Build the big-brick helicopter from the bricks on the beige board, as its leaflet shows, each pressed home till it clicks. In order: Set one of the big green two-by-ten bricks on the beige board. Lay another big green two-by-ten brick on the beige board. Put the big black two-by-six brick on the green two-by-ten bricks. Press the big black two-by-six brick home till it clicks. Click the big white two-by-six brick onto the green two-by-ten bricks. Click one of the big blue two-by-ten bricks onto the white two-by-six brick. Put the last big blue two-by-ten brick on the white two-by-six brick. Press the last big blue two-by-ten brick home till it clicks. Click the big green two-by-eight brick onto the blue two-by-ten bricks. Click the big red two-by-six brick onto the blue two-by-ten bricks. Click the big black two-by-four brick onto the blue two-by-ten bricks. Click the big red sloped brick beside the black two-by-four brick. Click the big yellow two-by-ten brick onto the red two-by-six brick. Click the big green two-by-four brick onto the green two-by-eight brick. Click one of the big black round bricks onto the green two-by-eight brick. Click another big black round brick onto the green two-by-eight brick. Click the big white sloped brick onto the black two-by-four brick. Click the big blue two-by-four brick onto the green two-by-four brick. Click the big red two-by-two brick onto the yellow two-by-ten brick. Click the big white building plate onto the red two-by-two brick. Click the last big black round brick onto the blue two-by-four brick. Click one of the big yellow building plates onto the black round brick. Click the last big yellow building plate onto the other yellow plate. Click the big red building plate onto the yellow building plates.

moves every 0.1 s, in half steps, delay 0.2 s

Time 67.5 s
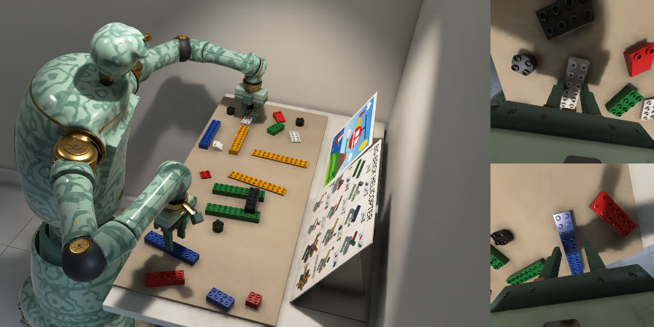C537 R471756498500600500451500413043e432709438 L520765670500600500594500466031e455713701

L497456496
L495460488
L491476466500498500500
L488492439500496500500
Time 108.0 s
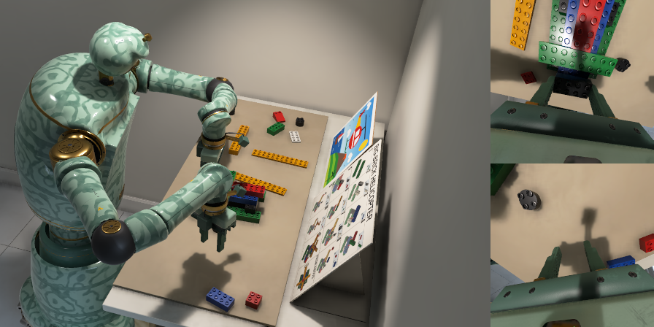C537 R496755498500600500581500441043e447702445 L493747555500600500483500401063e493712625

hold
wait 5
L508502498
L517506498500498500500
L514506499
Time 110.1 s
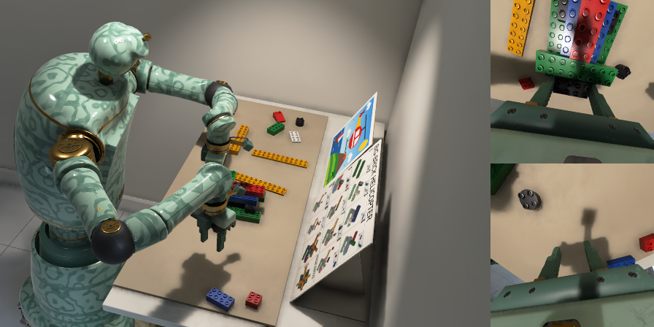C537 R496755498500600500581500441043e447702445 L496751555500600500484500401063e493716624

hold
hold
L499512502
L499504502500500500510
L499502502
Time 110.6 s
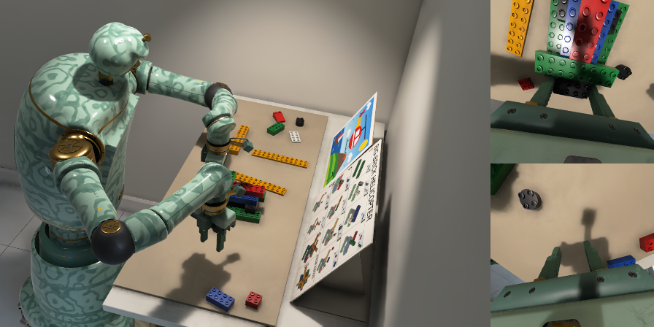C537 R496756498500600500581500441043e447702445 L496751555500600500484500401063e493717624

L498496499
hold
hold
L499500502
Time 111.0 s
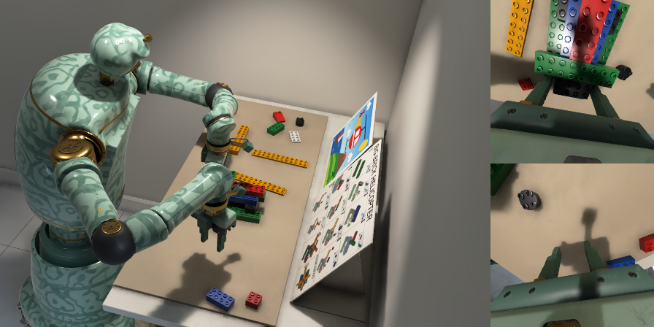C537 R496755498500600500581500441043e447702445 L496751555500600500484500401073e493716624

hold
hold
L500492500
L500486500
L498476499
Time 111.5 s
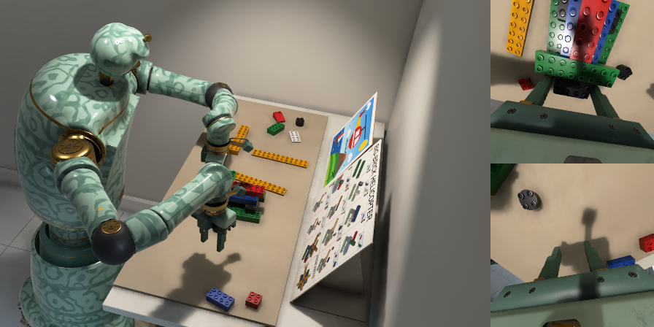C537 R496755498500600500581500441043e447702445 L496751555500600500484500401073e493716624

L499468502500498500500
L504462514500494500500
L512458532500486500500
L523460558500472500500
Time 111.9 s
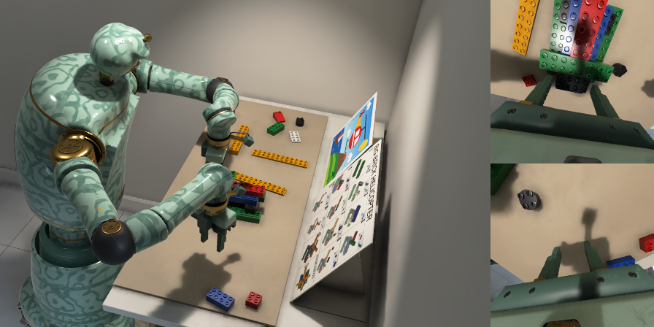C537 R496755498500600500581500441043e447702445 L496744556500600500486500401073e494710625

L535466583500460500470
L541474600500452500500e495474593
L544482608502448501500e488484596
L544492611502446501500
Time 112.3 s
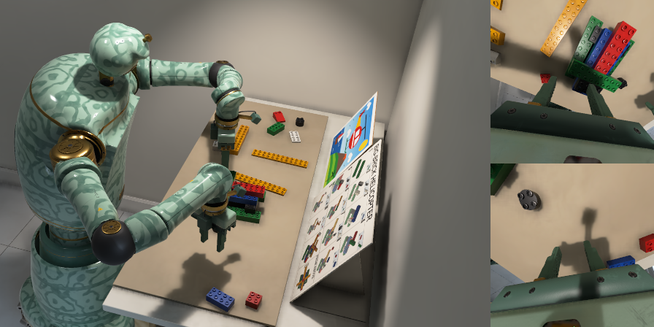C537 R496755498500600500581500441043e447702445 L503737573500600500514500401043e494702642

L547498610500446500500
L547500610500446500500
L544498611502448501500
L544498611502448501500
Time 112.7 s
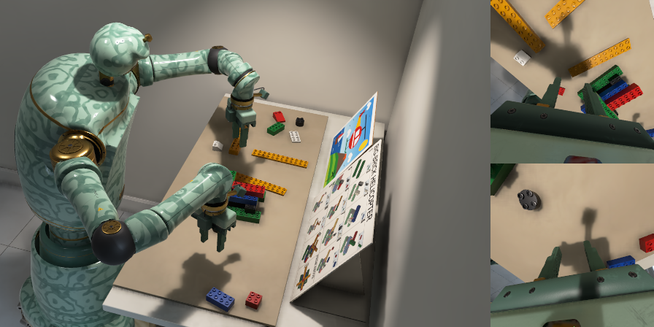C537 R496755498500600500581500441043e447702445 L514736597500600499553499415043e488700662

L545500609500446500500
L545502609501446498500
L545504609503448499500e471508545
L545514609502448501500
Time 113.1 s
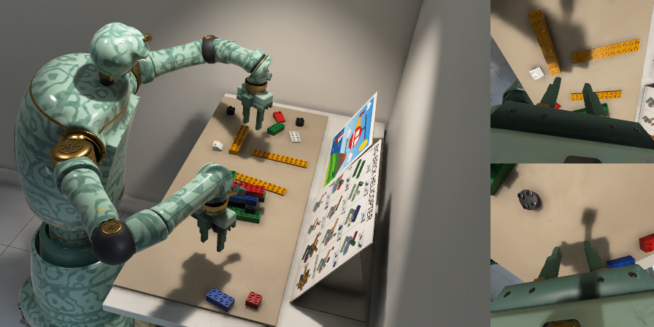C537 R496755498500600500581500441043e447702445 L524736622500600499583500444043e480699677

L546524607500448500500
L545534609501448498500
L545540609501448498500
L545544609503446499500
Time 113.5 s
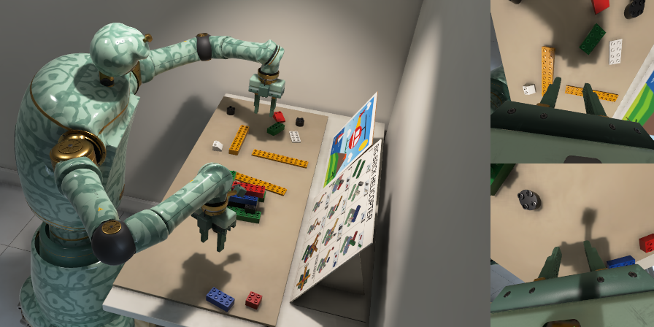C537 R496755498500600500581500441043e447702445 L534741646500600499598500480043e475702685

L546544607503448499500
L543542601501450498500
L540536590501456498500
L528526565501468498500
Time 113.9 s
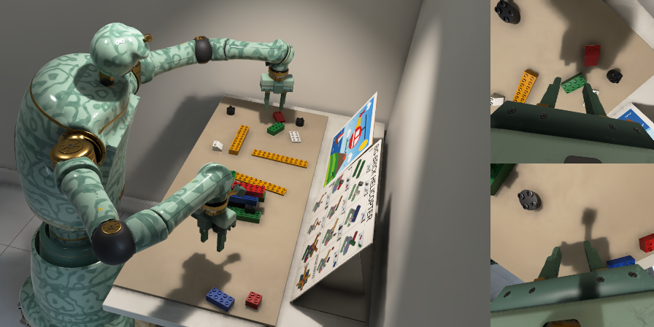C537 R496755498500600500581500441043e447702445 L543751670499600499598501521043e474707686

L517518539501480498500
L509508516
hold
hold
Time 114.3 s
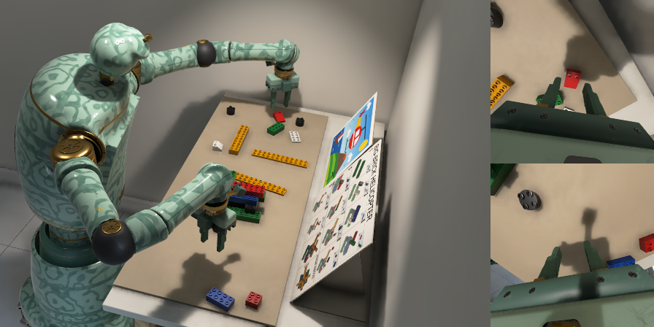C537 R496755498500600500581500441043e447702445 L548755680499600499593501537043e476708683

L498500499501500498500
hold
hold
hold
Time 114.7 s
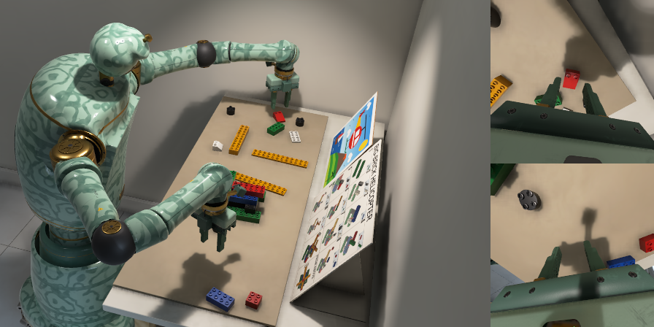C537 R496755498500600500581500441043e447702445 L548755680500600500593500537043e476708684

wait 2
L500508500
L498520499
L497534501500498500500
L497540501
L500532500
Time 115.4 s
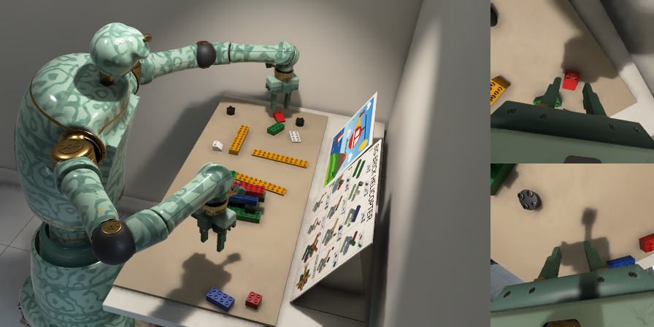C537 R496755498500600500581500441043e447702445 L548758680500600500593500537043e475710684

L498520499
L498508499
hold
hold
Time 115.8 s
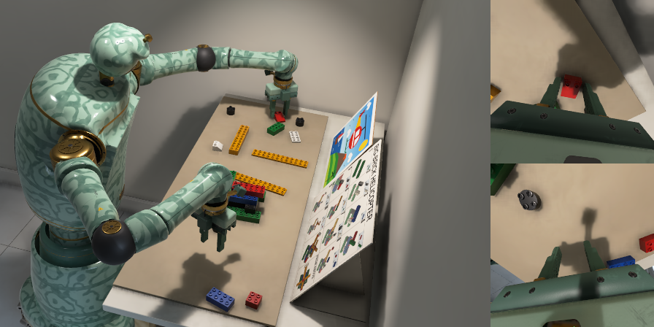C537 R496755498500600500581500441043e447702445 L547765680500600500593500538043e475713684

L500500500500500500460
L500500500500500500460
L497498501500500500465
L497498501
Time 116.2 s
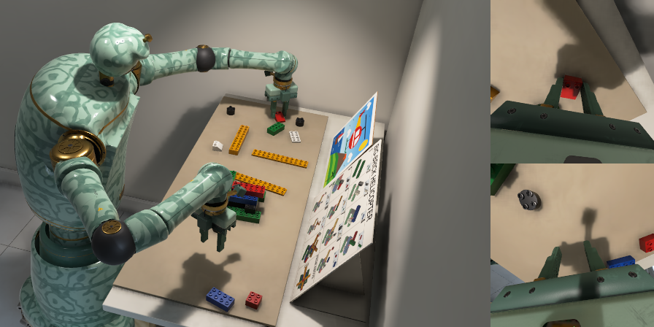C537 R496755498500600500581500441043e447702445 L548765680500600500593500538031e475713684

hold
hold
L500486500
L497470496500502500500
L492450486500508500500
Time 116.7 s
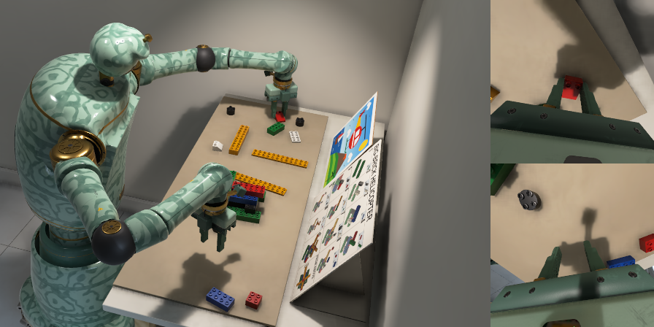C537 R496755498500600500581500441043e447702445 L547765680500600500593500538031e475712684

L482436470500514500500
L469428444502528501500
L456424419501540503500
L446428402499548502500
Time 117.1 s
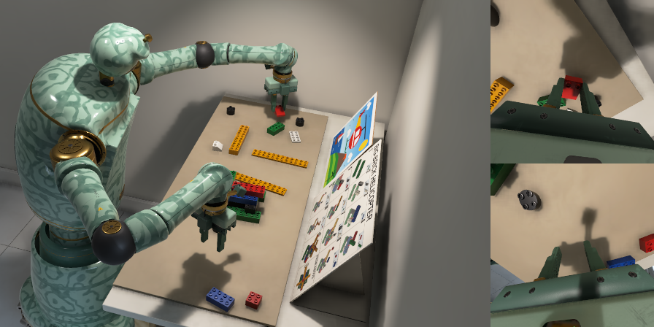C537 R496755498500600500581500441043e447702445 L545753675501600500595499530031e473707686

L444440394499552502500
L443460391498554504500
L443480391498554504500
L443492391499554502500
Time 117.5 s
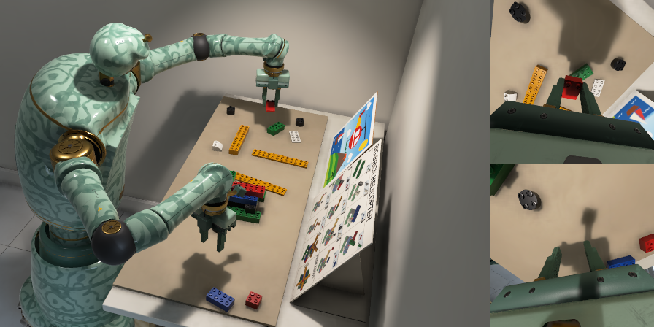C537 R496755498500600500581500441043e447702445 L534739653501600501600499493031e473702687

L443496391499554502500
L442498389499554502500
L442500389499554502500
L443500391499554502500
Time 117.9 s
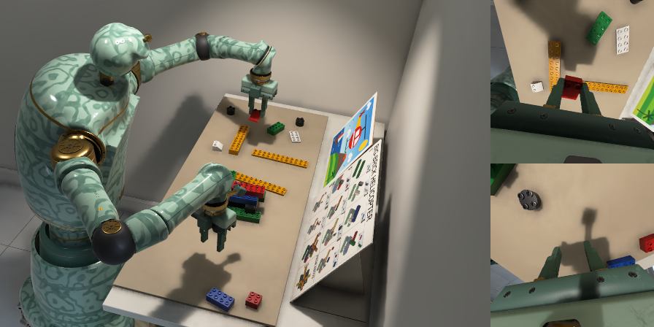C537 R496755498500600500581500441043e447702445 L522738629500600501589500454031e478701681

L443500391499554502500
L443498391500554500500
L443498391498554499500
L443500391497554501500
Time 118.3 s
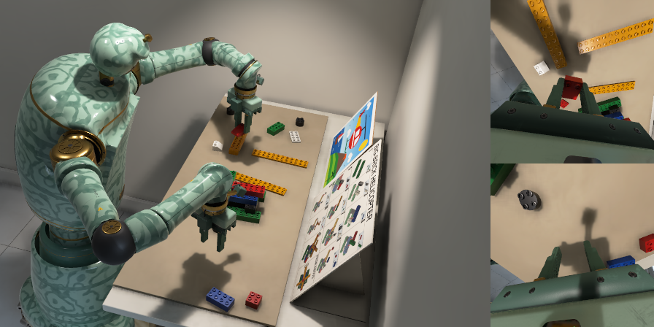C537 R496755498500600500581500441043e447702445 L510738605500600501563501422031e486700668

L443500391499552502500
L443500391499552502500e525510400
L443500391497552501500e518516396
L448504399498550499500e510518398
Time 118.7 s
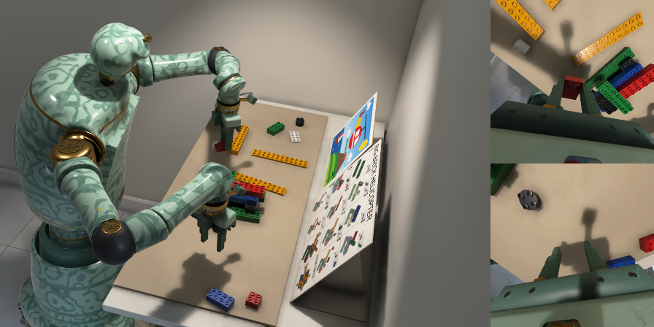C537 R496755498500600500581500441043e447702445 L498738581500600501527501404031e493701647

L451512410498546499500e503524406
L464526432498534499500
L477536458498520499500
L489534483
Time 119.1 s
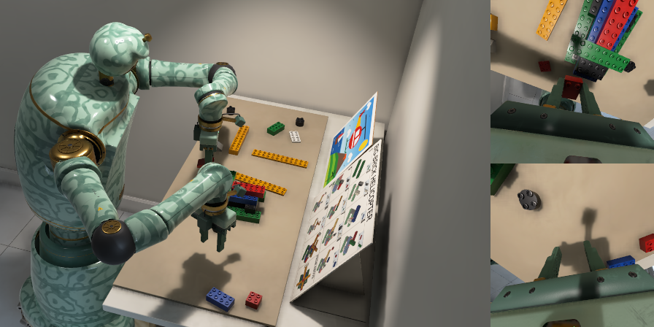C537 R496756498500600500581500441043e447702445 L487740560500600501490501400031e494706628

L496526495499502502500
L500514500
hold
hold
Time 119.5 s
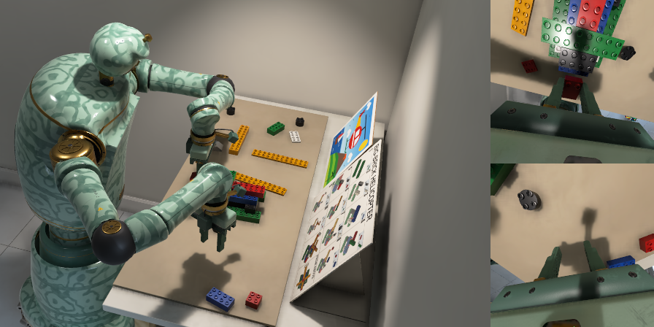C537 R496755498500600500581500441043e447702445 L485746556500600500484500401031e493711625

L499500502
hold
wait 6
L507502499499500497500
L517504498
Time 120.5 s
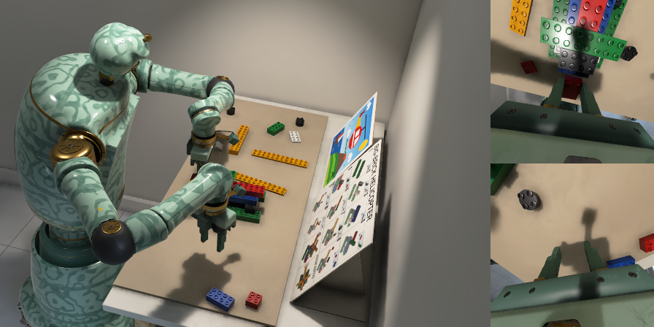C537 R496755498500600500581500441043e447702445 L486747557500600500485500401031e493711626

L514504499
L507504499
L503504499
L500504500
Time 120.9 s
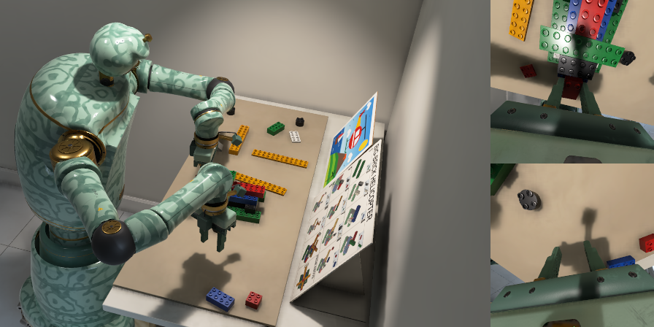C537 R496756498500600500581500441043e447702445 L488748556500600500485500401031e493713626

L500506500
L500506500
L499504502
L497504501
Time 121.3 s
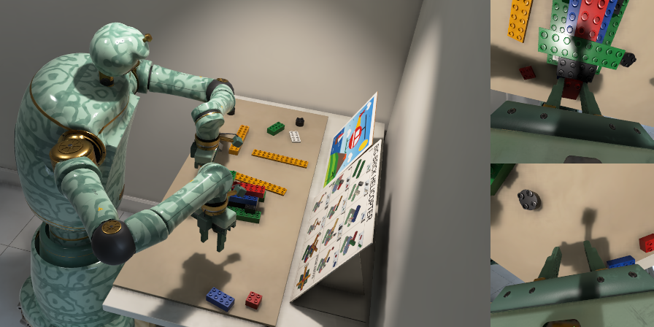C537 R496755498500600500581500441043e447702445 L489749556501600500484500401031e493714626

L498508499
L498514499
L498516499502500501500
L500512500
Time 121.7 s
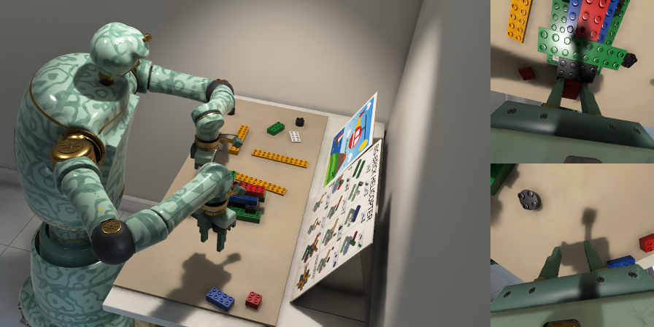C537 R496755498500600500581500441043e447702445 L489750556501600499485500401031e493715626

hold
hold
L500504500
L500500500500500500510
hold
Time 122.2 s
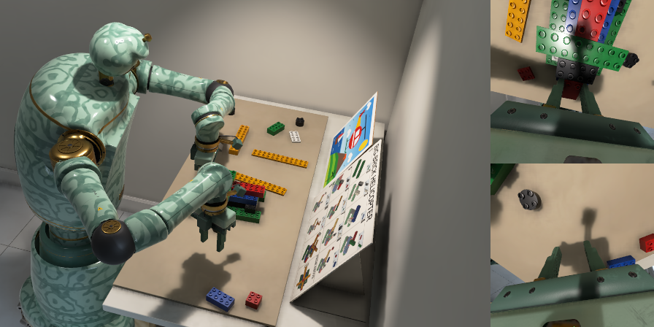C537 R496755498500600500581500441043e447702445 L489751556501600500485500401031e493715626

hold
hold
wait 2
L500492500
L498484499e500492496
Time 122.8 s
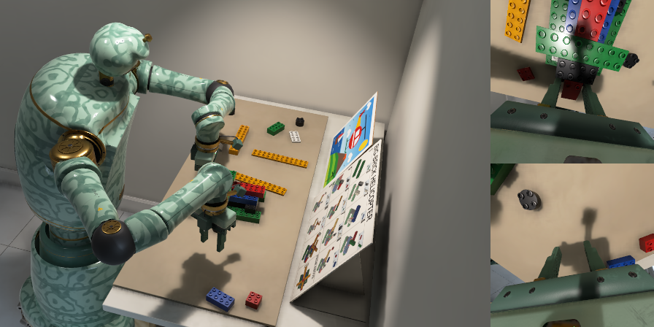C537 R496755498500600500581500441043e447702445 L489751556500600500485500401041e493715626

L497476501e502486496
L498472504500498500500
L503468515500490500500
L510466533500480500503
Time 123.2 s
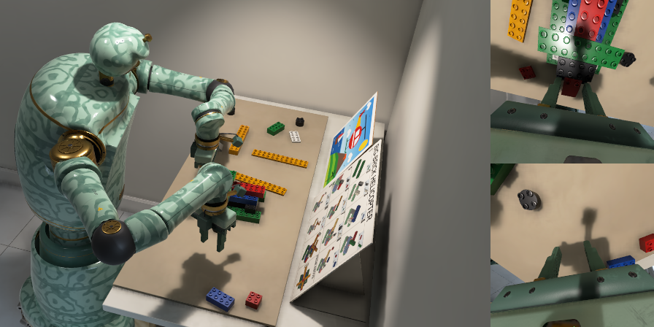C537 R496756498500600500581500441043e447702445 L489747556501600500485500401041e494712625

L518470562500462500500
L527480588500444500500
L532494604500434500500e490480606
L534508612499430502500e481496610
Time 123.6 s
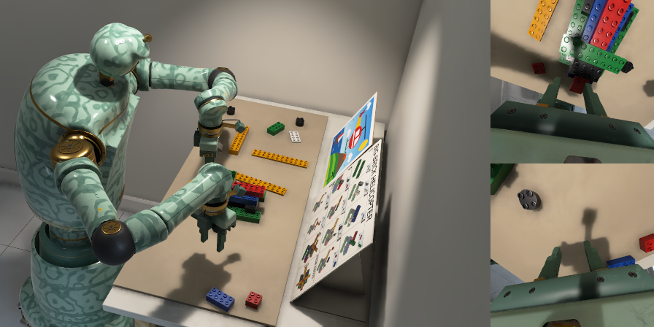C537 R496755498500600500581500441043e447702445 L492740566501600500507500400044e494703639

L533522614499428502500e472504614
L534532617502426501500e464510608
L534536617502426501500
L533540614500428500500
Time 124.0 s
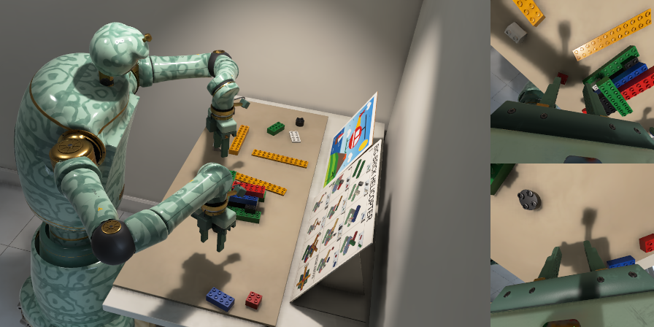C537 R496756498500600500581500441043e447702445 L499743591501600499557499418044e488704664

L532540609500432500500
L529534598502440501500
L521524571502456501500
L513516543502472501500
